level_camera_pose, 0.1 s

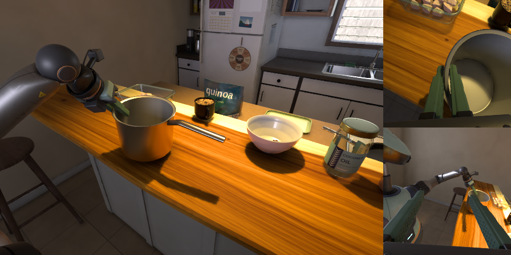R 263 7 69, -95 8 30, 29 -6 95, 80. L -199 259 506, 17 75 63, 98 -14 -10, 8. Camera 1447, 0 52 85, 100 0 0
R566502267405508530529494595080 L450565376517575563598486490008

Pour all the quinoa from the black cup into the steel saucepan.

R566502267405508530530494595080 L448566376519576563598484490000
